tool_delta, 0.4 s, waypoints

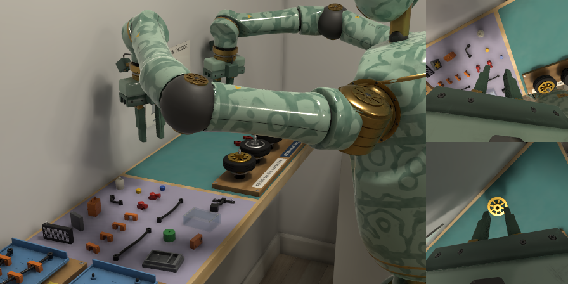R 19 496 1635, -6 99 9, 82 0 58, 29. L -134 428 1162, 0 100 0, 88 0 48, 29. Camera 558, -1 36 93, 100 1 0

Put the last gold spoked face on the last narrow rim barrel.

R497499543500501500500 L500500500
